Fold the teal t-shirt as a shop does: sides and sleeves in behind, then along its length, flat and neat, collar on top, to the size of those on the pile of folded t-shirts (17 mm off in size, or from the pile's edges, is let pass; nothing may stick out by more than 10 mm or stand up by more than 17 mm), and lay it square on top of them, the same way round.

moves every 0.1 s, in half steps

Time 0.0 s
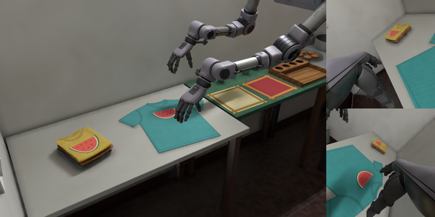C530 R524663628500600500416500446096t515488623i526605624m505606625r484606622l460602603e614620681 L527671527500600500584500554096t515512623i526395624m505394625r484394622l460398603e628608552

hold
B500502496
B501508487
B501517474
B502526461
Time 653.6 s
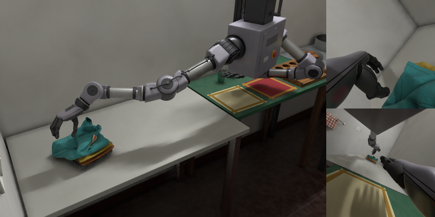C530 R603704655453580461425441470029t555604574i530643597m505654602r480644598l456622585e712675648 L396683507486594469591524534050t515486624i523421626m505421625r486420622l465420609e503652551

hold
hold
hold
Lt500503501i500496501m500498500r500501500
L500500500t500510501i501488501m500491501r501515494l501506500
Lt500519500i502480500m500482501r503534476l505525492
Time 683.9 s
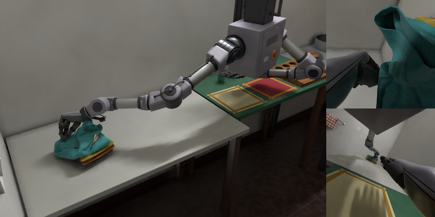C530 R603704655453580461425441470029t555604574i530643597m505654602r480644598l456622585e712675648 L387697522453568444582510444000t514460626i521448626m505456624r488458556l472460551e508661548

L502488502504498500500
L502490504504496500500
L502490504506496500500
L502490502506496500500
L502490502
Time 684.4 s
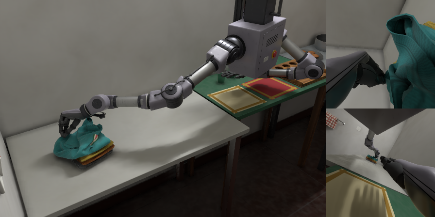C530 R603704655453580461425441470029t555604574i530643597m505654602r480644598l456622585e712675648 L388694523455571445584512447000t514460626i521449626m505456624r488457556l472460551e509659546

L502492504504498500500
L504496504504498500500
L504498502504496500500
L502496502
hold
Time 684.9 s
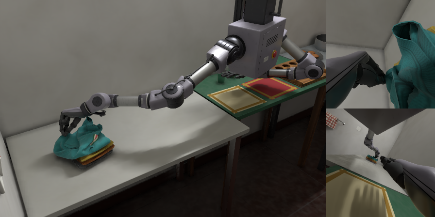C530 R603704655453580461425441470029t555604574i530643597m505654602r480644598l456622585e712675648 L388693524457572446585514450000t514460626i521449626m505456624r488457556l472460551e510658544

hold
hold
hold
hold
hold
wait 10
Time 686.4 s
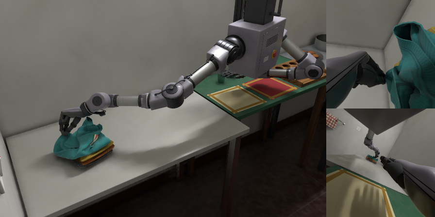C530 R603704655453580461425441470029t555604574i530643597m505654602r480644598l456622585e712675648 L388693524457572446585514450000t514460626i521449626m505456624r488457556l472460551e510658544

hold
hold
hold
hold
hold
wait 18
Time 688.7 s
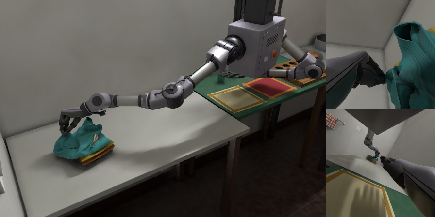C530 R603704655453580461425441470029t555604574i530643597m505654602r480644598l456622585e712675648 L388693524457572446585514450000t514460626i521449626m505456624r488457556l472460551e510658544

hold
hold
hold
hold
hold
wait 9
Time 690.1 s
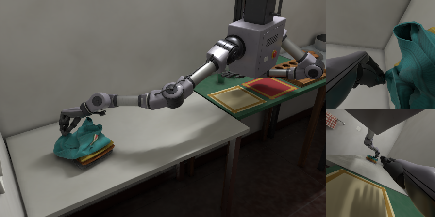C530 R603704655453580461425441470029t555604574i530643597m505654602r480644598l456622585e712675648 L388693524457572446585514450000t514460626i521449626m505456624r488457556l472460551e510658544

L502500502500498500500
L504498504500496500500
L504498504498496500500
L502496504498496500500
L504498506498496500500
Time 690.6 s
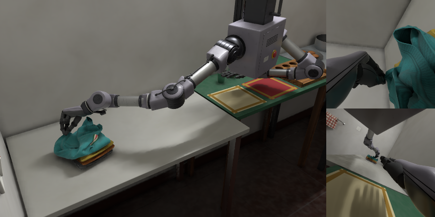C530 R603704655453580461425441470029t555604574i530643597m505654602r480644598l456622585e712675648 L389692525458572444587513452000t514460626i521449626m505456624r488457556l472460551e511658543

L504498506498494500500
L506498506498494498500
L507496508500494498500
L506496506498494498500
L506496506498492500500
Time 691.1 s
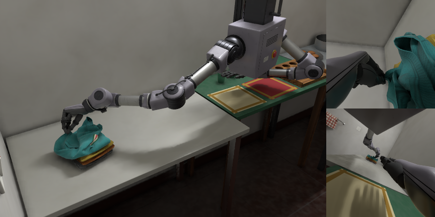C530 R603704655453580461425441470029t555604574i530643597m505654602r480644598l456622585e712675648 L391691526462571441590512457000t514460626i521449626m505456624r488457556l472460551e511658542

L509498507498492500500
L509498507498492500500
L508498505498494498500
L509500507498494498500
L509498507498494498500
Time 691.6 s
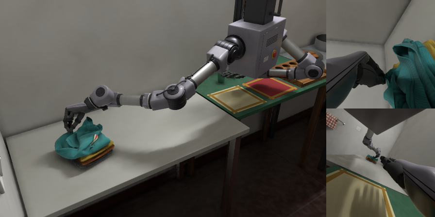C530 R603704655453580461425441470029t555604574i530643597m505654602r480644598l456622585e712675648 L393691528467570437592510463000t514460626i521449626m505456624r488457556l472460551e512658542

L509500507498494500500
L508500505498494500500
L511500507500494500500
L511498507500494498500
L511498507
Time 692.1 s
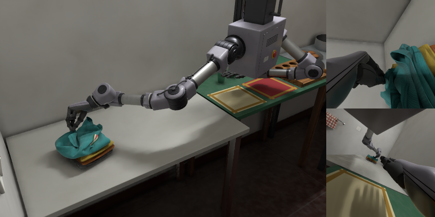C530 R603704655453580461425441470029t555604574i530643597m505654602r480644598l456622585e712675648 L396691529470570435594510467000t514460626i521449626m505456624r488457556l472460551e513658540

L509500507500496500500
L508500505500494500500
L508500505500494498500
L509498507498496498500
L508500505498496500500
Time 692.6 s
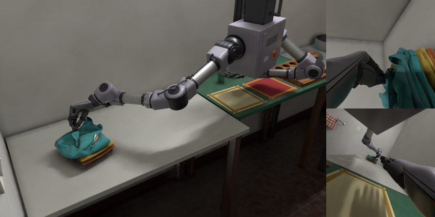C530 R603704655453580461425441470029t555604574i530643597m505654602r480644598l456622585e712675648 L398690531473569433595509471000t514460626i521449626m505456624r488457556l472460551e514658540

L508500505
L508500503500496500500
L506498504
hold
hold
L500502500
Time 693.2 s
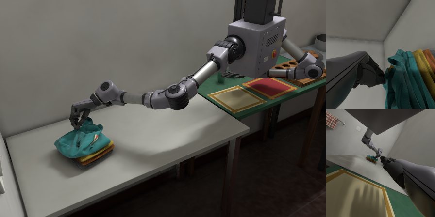C530 R603704655453580461425441470029t555604574i530643597m505654602r480644598l456622585e712675648 L400690532474569433596509473000t514460626i521449626m505456624r488457556l472460551e514656538

hold
hold
hold
hold
hold
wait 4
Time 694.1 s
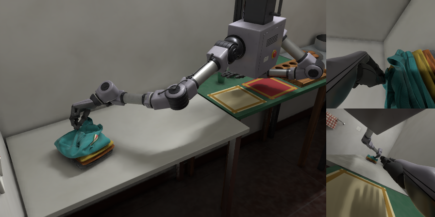C530 R603704655453580461425441470029t555604574i530643597m505654602r480644598l456622585e712675648 L400691532475569433596509473000t514460626i521449626m505456624r488457556l472460551e514657538

hold
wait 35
L500502500
L500504500
L500508500
L500508502
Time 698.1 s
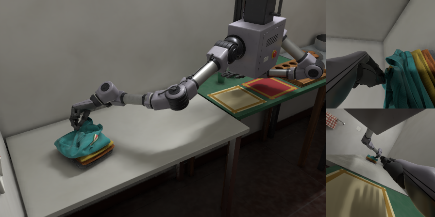C530 R603704655453580461425441470029t555604574i530643597m505654602r480644598l456622585e712675648 L400692532475569433596509473000t514460626i521449626m505456624r488457556l472460551e514658539

L502508502
L502506500
L500504500
hold
hold
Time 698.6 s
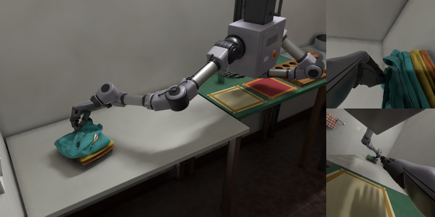C530 R603704655453580461425441470029t555604574i530643597m505654602r480644598l456622585e712675648 L400693532475569433596509473000t514460626i521449626m505456624r488457556l472460551e515659539

hold
Li499513495m500506497
Lt503484494i499506498m500499499r500501502l500501502
Lt502501498i501493500m500486502r500503506l500501504
Lt501513499i501486500m500479501r500501507l501503506
Lt500516499i502484499m500483501r500501506l501502506
Lt500514500m500488501r500501505l500501505
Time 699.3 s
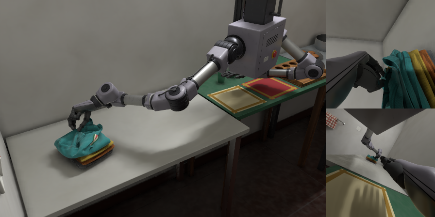C530 R603704655453580461425441470029t555604574i530643597m505654602r480644598l456622585e712675648 L400693532475569433596509473016t515469624i522437626m505438625r489459563l473463557e515659539

Lt500505500i500495500
Lm500497500
Li500501500
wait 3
L500498500
L500496500
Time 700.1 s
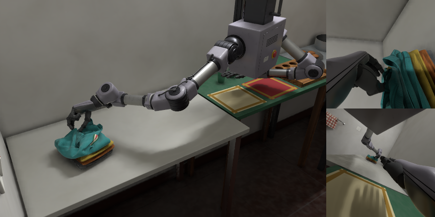C530 R603704655453580461425441470029t555604574i530643597m505654602r480644598l456622585e712675648 L400693532475569433596509473026t515474624i522432626m505433625r489460566l473463559e515659539

L500494500
L500492500500498500500
L500488500502496500500
L500484500504494500500
L500482500504494502500
